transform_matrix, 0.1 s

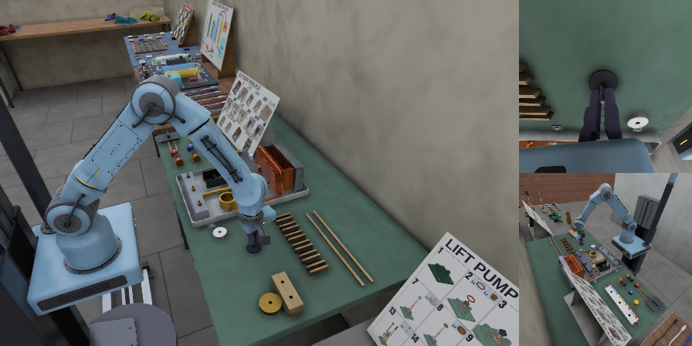R 518 -173 38, 0 1 -100, -97 -26 0, 6. Base. Camera 284 -844 772, 30 77 -57, 92 -38 -3
matrix: 0.255 -0.967 -0.002 0.518 -0.967 -0.255 0.005 -0.173 -0.006 0.000 -1.000 0.038; gripper: 0.006
base: 0.000 0.000 0.000

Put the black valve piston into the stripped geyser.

matrix: 0.259 -0.966 -0.002 0.517 -0.966 -0.259 0.005 -0.170 -0.006 0.001 -1.000 0.042; gripper: 0.000
